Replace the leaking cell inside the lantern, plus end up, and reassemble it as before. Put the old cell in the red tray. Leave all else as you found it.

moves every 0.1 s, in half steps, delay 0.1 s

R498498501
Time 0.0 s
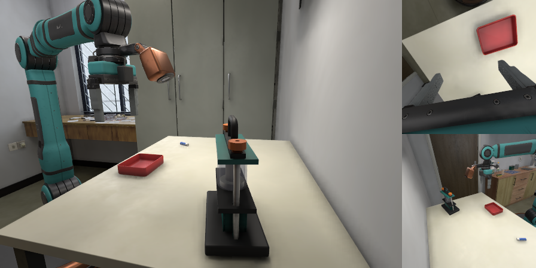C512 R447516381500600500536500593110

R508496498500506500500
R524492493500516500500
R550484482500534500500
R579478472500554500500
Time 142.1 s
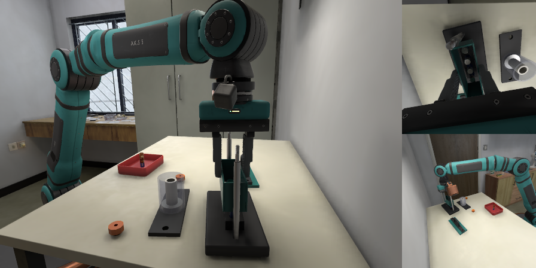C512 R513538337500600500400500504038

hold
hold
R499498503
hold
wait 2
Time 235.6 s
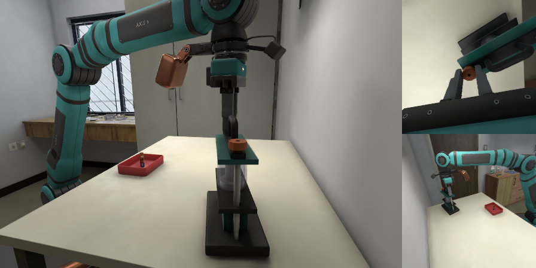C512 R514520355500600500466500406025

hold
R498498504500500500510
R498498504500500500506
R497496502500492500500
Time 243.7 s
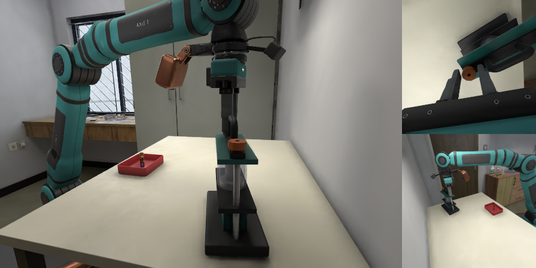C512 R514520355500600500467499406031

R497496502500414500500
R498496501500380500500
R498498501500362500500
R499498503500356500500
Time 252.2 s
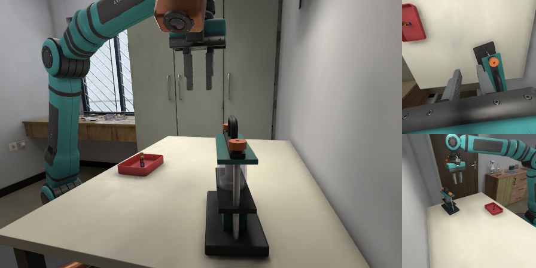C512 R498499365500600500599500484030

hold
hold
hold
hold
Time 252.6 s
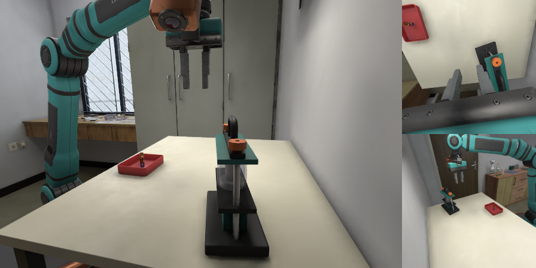C512 R497499366500600500599500484030

hold
R498496504
hold
hold
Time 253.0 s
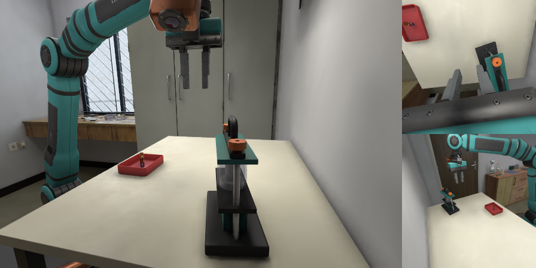C512 R497499366500600500599500484030

hold
hold
hold
hold
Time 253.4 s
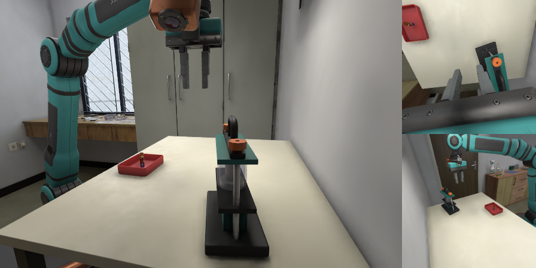C512 R497499366500600500599500484030

done
